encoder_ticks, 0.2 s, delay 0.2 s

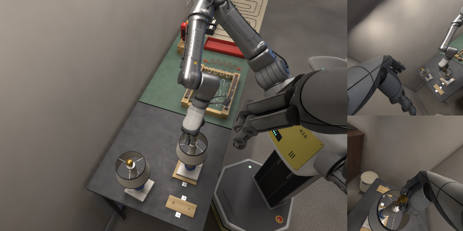R joints 131 75 -124 130 -89 30 -142, 455 -133 1109, 0 1 -100, 75 66 1, 20, tips 15 31 134, 26 67 135, 7 67 135, -11 47 60. L joints 143 55 -62 50 118 -114 5, 486 200 1665, 0 1 -100, -70 71 1, 104, tips 9 10 133, 25 -112 135, 6 -113 135, -11 -113 131. Torso joints 730. Base. Camera 666 278 1915, -17 -55 -82, -95 32 -1
3538,2904,639,3528,1035,2388,430,20,15,31,134,26,67,135,7,67,135,-11,47,60,3674,2677,1344,2613,3395,748,2109,104,9,10,133,25,-112,135,6,-113,135,-11,-113,131,730,0,0,2048

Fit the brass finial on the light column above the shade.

3522,2924,644,3527,1049,2395,393,5,17,47,130,25,58,133,7,61,132,-11,47,60,3673,2678,1344,2616,3396,749,2110,104,9,10,133,25,-112,135,6,-113,135,-11,-113,131,730,0,0,2048
